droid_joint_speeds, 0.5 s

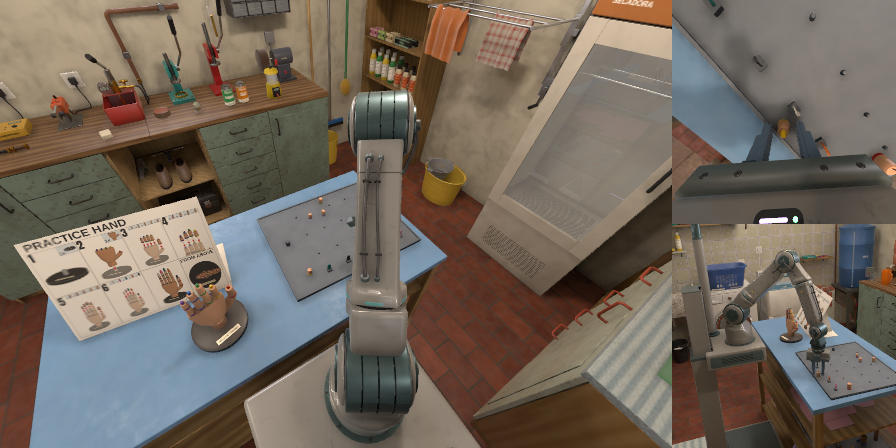R joints 32 42 -10 118 18 21 -113, 393 -286 34, 0 0 -100, 83 -56 0, 33. Torso joints 605. Base. Camera -8 109 776, 58 -35 -74, -51 -86 0

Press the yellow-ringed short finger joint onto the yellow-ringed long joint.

[0.00, 0.02, 0.01, -0.01, 0.00, -0.01, 0.00, 1.00, 0.000, 0.000, 0.000, 0.000]
